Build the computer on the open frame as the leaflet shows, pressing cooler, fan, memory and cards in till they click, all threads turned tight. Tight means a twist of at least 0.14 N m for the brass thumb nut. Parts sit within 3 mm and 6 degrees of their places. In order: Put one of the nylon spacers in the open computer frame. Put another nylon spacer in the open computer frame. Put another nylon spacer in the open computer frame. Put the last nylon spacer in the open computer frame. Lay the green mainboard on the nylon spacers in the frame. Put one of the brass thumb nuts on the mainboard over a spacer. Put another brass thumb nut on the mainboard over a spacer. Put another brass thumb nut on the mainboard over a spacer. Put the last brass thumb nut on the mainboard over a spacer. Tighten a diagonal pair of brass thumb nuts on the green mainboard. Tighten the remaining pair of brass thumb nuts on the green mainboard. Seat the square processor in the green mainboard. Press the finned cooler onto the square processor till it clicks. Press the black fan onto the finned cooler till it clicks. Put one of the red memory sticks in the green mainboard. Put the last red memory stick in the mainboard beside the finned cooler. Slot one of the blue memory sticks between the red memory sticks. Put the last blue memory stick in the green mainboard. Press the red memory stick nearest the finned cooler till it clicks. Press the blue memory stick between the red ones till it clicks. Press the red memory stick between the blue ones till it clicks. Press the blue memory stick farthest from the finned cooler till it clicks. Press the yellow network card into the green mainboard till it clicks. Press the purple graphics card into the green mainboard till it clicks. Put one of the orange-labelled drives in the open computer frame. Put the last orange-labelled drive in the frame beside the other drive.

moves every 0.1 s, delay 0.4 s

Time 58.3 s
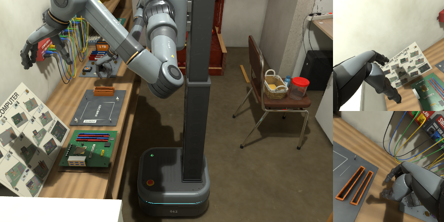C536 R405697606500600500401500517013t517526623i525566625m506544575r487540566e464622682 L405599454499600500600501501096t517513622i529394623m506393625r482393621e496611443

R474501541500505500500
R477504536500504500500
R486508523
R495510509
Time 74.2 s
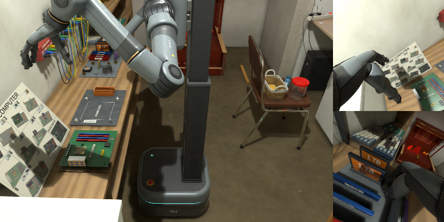C536 R399712719474596492503509600001t517534624i525560626m506544575r487540566e483611691 L405599454499600500600501501096t517513622i529394623m506393625r482393621e497610443

Rm500500497r500500497
Rm500500497r500500497
hold
Rm500500497r500501497
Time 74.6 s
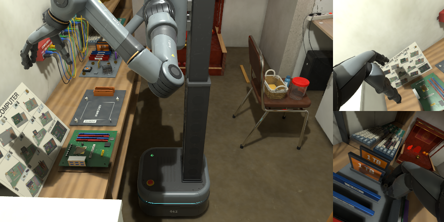C536 R399712719474596492503509600000t516535624i525559625m506544572r487540564e483611691 L405599454499600500600501501096t517513622i529394623m506393625r482393621e497610443

hold
hold
Rm500500498r500501499
hold
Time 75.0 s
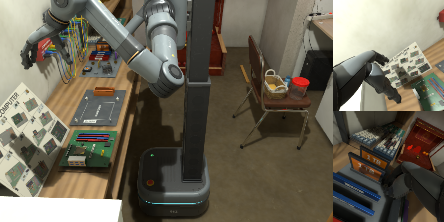C536 R399712719474596492503509600000t516535624i524558625m506544569r487540561e483611691 L405599454499600500600501501096t517513622i529394623m506393625r482393621e497610443

hold
R501498499e499494503
R501491499e500488505
R500483499t503507498e501482506
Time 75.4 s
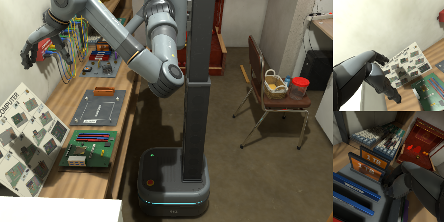C536 R399712719474596492503509600000t516535624i524558625m506544566r487542558e483611691 L405599454499600500600501501096t517513622i529394623m506393625r482393621e497610443

R500478498t503505499i500495498m500500501r500500501e504481505
R501477496500499500500m500500502r500499502e503479505
R501477494500498500500e502477505
R501479491500498500500m500500502e502478504
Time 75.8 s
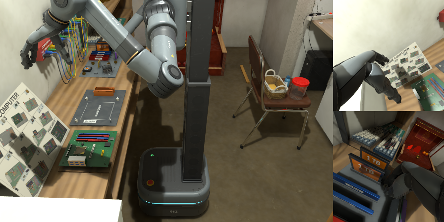C536 R399710719474596491503510599000t516535624i525558625m506544565r487542558e483608692 L405599454499600499600501501096t517513622i529394623m506393625r482393621e496611443

R502481486500497500500e503479503
R504483476500494500500e506480502
R505485464500491500500e504481502
R507491454500489500500 Le500500500
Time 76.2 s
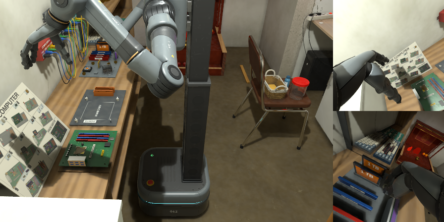C536 R399700716474596491501509600000t517535624i525559625m506544567r487541560e484599694 L405599454499600500600501501096t517513622i529394623m506393625r482393621e496611443

R508497448500488500500
R507499446500488500500
R508502445499487500500
R507500446499487500500
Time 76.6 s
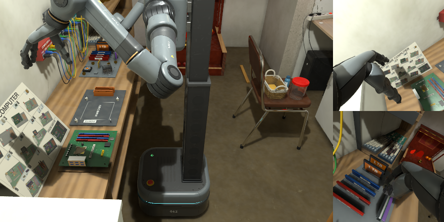C536 R401693704475596489491509599000t517535624i525559625m506544568r487541560e486591695 L405599454499600500600501501096t517513622i529394623m506393625r482393621e496611443

R507501445500487500500
R507500446500487500500e499517498
R507500445500487500500e499519498
R507500446499487500500e499523496
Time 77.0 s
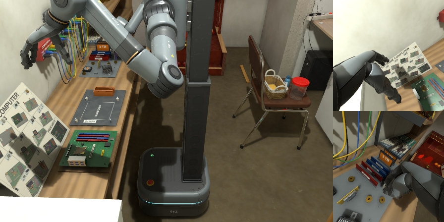C536 R405693681477596485473509596000t517535624i525559625m506544568r487541560e488591695 L405599454499600500600501501096t517513622i529394623m506393625r482393621e496611443

R508501446499487500500e499528494
R507500445500487501500e497531492
R507500445500488500500e495533490
R507500445500487500500e493533488
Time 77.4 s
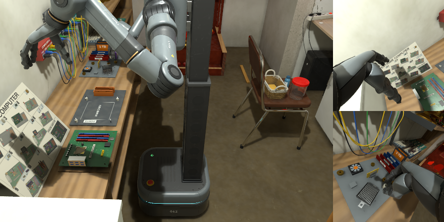C536 R408693657481596481455508589000t517535624i525559625m506544568r487541560e488598694 L405599454499600500600501501096t517513622i529394623m506393625r482393621e496611443

R508500446500487500500e492532486
R508500446499487500500e490532483
R507500446499488500500e488532481
R507500446500488500500e486532478
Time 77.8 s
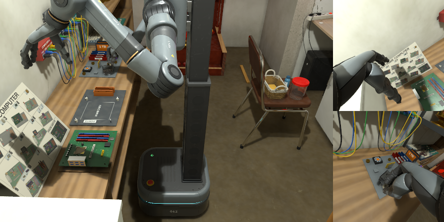C536 R411692633484596478439508579000t517535624i525559625m506544568r487541560e487612691 L405599454499600500600501501096t517513622i529394623m506393625r482393621e496611443

R507500446500487500500e485530476
R508500446500487500500e484528474
R508500446500487501500e483527472
R507499446499487500500e482525470
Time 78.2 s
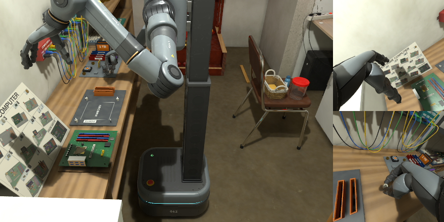C536 R415692610488596476426508566000t517535624i525559625m506544568r487541560e483626684 L405599454499600500600501501096t517513622i529394623m506393625r482393621e496611443

R507499446499487500500e481522467
R508500445500487500500e480520465
R508500446500488500500e481517464
R508499445500487500500e481514462
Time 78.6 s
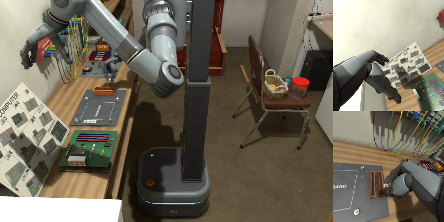C536 R418693586492596475414507551000t517535624i525559625m506544568r487541560e475639672 L405599454499600500600501501096t517513622i529394623m506393625r482393621e496611443

R508499445500487500500e482512461
R507500446499488500500t500506498r500500501e483509461
R507500446499487500500e484507461
R507500446500487500500t501506498e485504460
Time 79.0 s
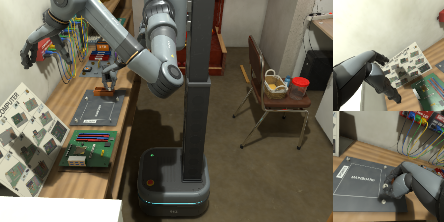C536 R422692562497596474406507534000t517535624i525559625m506544568r487541560e467648657 L405599454499600499600501501096t517513622i529394623m506393625r482393621e496611443

R507501448500488500500t502506498i499493498e487502460
R506509457499490500500t502507499m500500499r500500499e492500468
R505518468499493500500t502508498i499492497m500500498r500501498e496500477
R502520484499496500500
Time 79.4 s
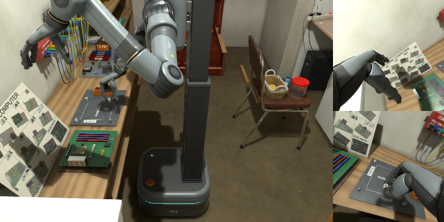C536 R425692539502597474401506515000t516535624i525559625m506544568r487541561e459652640 L405599454499600499600501501096t517513622i529394623m506393625r482393621e496611443

R500517496m500500498r500501498
R500509501t502506498i499493498
R500503502t502505499i499495499m500500501r500499500
Rr500499502
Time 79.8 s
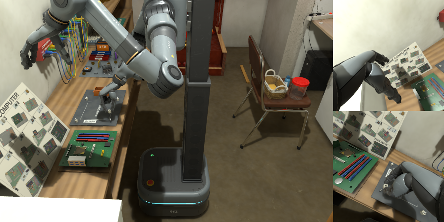C536 R428698522505597475400506502000t516535624i525559625m506544567r487542559e455652625 L405599454499600500600501501096t517513622i529394623m506393625r482393621e496611443

Rm500500502
Rr500500502
hold
hold
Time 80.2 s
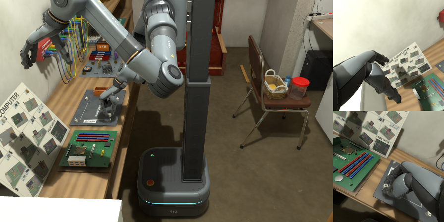C536 R427701522506596474400506502000t516535624i525559625m506544566r487542559e456653624 L405599454499600500600501501096t517513622i529394623m506393625r482393621e496611443

R500503500
R500506500
R501506500
R501506500
hold
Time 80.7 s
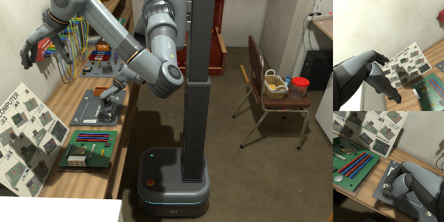C536 R427701522506596474400506502000t516535624i525559626m506544568r487542561e456653624 L405599454499600500600501501096t517513622i529394623m506393625r482393621e496611443

hold
hold
hold
hold
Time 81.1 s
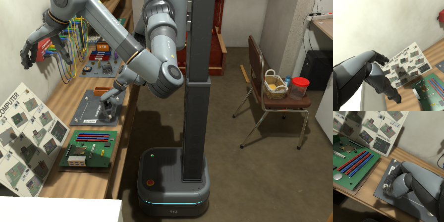C536 R428704522506596474400506502000t516535624i525559626m506544568r487542561e457653624 L405599454499600500600501501096t517513622i529394623m506393625r482393621e496611443

R499501500
R499503500
R499504500
R500506500
R500509500
R500511500
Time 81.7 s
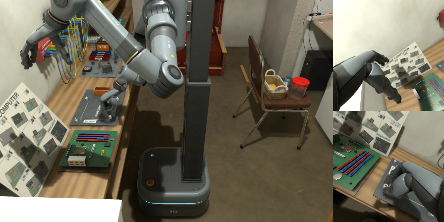C536 R427704522506596474400506502000t516535624i525559626m506544568r487542561e457653624 L405599454499600500600501501096t517513622i529394623m506393625r482393621e496611443

R500511500
R500509501
R500505500
R500502500
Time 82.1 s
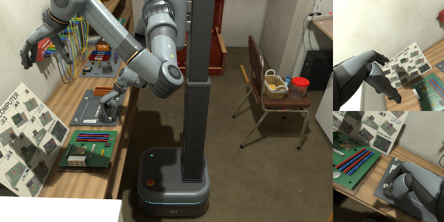C536 R427707521506596474400506502000t516535624i525559626m506544568r487542561e457653624 L405599454499600500600501501096t517513622i529394623m506393625r482393621e496611443

hold
hold
hold
Lr501508501
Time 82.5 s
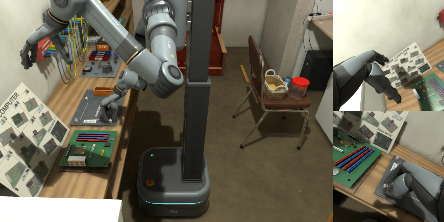C536 R427710521506596474400506502000t516535624i525559626m506544568r487542561e458654623 L405599454499600500600501501096t517513622i529394623m506393625r482393621e496611443

Lr503537497
Lr505562472
Lr504554453
Lr501527452
hold
Lr500500490
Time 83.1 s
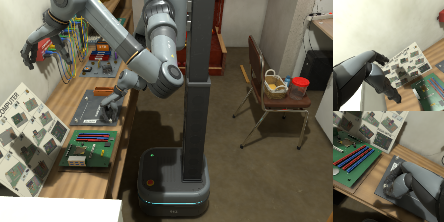C536 R427710521506596474400506502000t516535624i525559626m506544568r487542561e458654623 L405599454499600500600501501096t517513622i529394623m506393625r484419621e496611443

Lr500500497
Rt502503499i500497499
Rt499500500i500499500
Rt500499500i500501500
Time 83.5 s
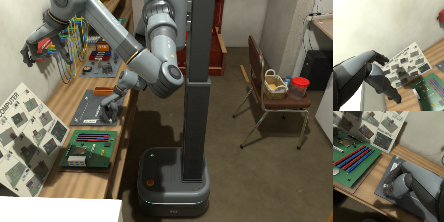C536 R427710521506596474400506502000t516535624i525559626m506544568r487542561e458654623 L405599454499600500600501501096t517513622i529394623m506393625r487460569e496611443

Rt500498500i500502500
Rt500498500i500502500
Rt500497500i500503500
Rt500494500i500505500m500500503r500499502
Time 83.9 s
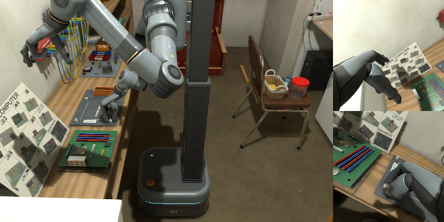C536 R427710521506596474400506502001t516534624i525560626m506544568r487542561e458654623 L405599454499600500600501501096t517513622i529394623m506393625r487460567e496611443

Rm500500505r500499504
Ri500502499m500500505r500499504
Rm500500504r500500503
Rt501500500r500500502
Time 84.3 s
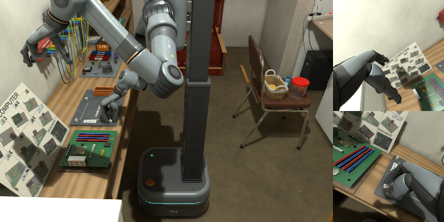C536 R427710521506596474400506502005t516531624i525563626m506544568r487541561e458654623 L405599454499600500600501501096t517513622i529394623m506393625r487460567e496611443

hold
R500497500m500500501r500500501
R500491500e495498501
R499484503500499501500
R497477508501497501500
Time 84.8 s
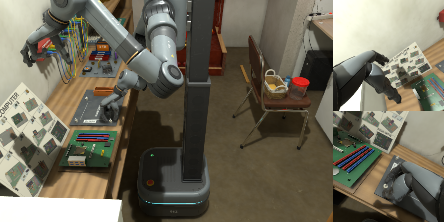C536 R427710521506596474400506502011t516527624i525565625m506544574r487540566e458654623 L405599454499600500600501501096t517513622i529394623m506393625r487460567e496611443

R492476518502493501500
R487481531502488502500
R483486541503485502500e482481548
R480487546503483503500e481474552
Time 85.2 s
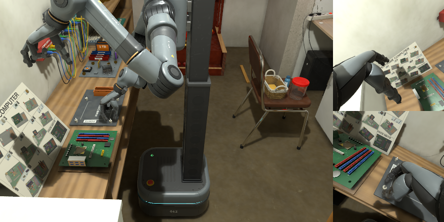C536 R427707522505596474400506501011t517527624i525565625m506544575r487540567e456653624 L405599454499600500600501501096t517513622i529394623m506393625r487460567e496611443

R480487545503483503500e485470551
R480487546504483503500e489466550
R482487545504483502500e491463546
R482488545503483502500e494459544
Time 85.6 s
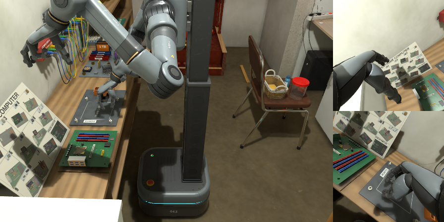C536 R422698534506597478401503486011t517527624i525565625m506544575r487540567e451648639 L405599454499600500600501501096t517513622i529394623m506393625r487460567e496611443

R480488545503483503500e497455541
R480487546503483503500
R481487546504483502500
R481487545504483503500
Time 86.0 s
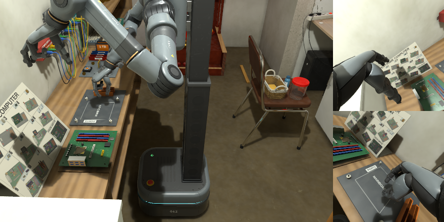C536 R414693554506599485408500461011t517527624i525565625m506544575r487540567e446634660 L405599454499600500600501501096t517513622i529394623m506393625r487460567e496611443

R481487545503483503500
R481488546503483502500
R482488544503483502500
R483489541503485503500
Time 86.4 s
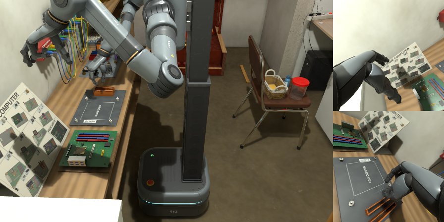C536 R406687574505600492421499438011t517527624i525565625m506544575r487540567e446614677 L405599454499600500600501501096t517513622i529394623m506393625r487460567e496611443

R486490532503488502500e498460501 Le500501500
R491493521502492501500e496470498
R495496511501496501500
R498500505501498500500
